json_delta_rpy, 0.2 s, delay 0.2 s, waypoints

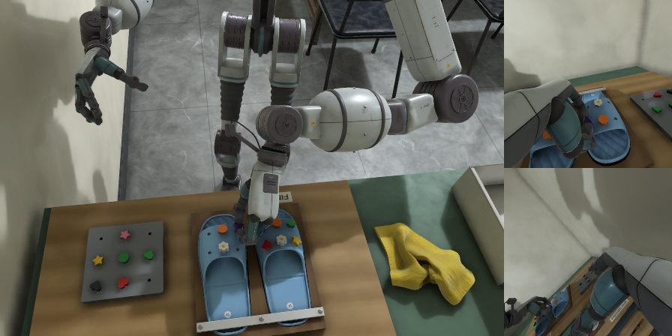R 333 -327 160, 54 81 -25, 84 -53 9, 119, tips 21 -14 152, 30 130 154, 6 130 155. L 610 9 79, 27 -35 -90, -94 -31 -16, 6, tips 24 -39 133, 27 -75 135, 9 -55 79. Base. Camera 979 40 875, -56 -2 -83, -10 99 4

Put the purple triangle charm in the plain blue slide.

{"right": {"position": {"x": 0.2, "y": -0.1, "z": -0.9}, "thumb": {"thumb_x": 0.0, "thumb_y": 0.1, "thumb_z": 0.0}, "index": {"index_x": 0.0, "index_y": -0.1, "index_z": 0.0}}, "left": {"position": {"x": 2.2, "y": -1.8, "z": -8.0}, "rotation": {"roll": 0.0, "pitch": -0.1, "yaw": 0.0}, "grip": 0.00, "thumb": {"thumb_x": 0.5, "thumb_y": -3.6, "thumb_z": -1.9}, "index": {"index_x": 0.5, "index_y": 3.8, "index_z": -1.6}, "middle": {"middle_x": 0.0, "middle_y": 0.5, "middle_z": 0.7}}}
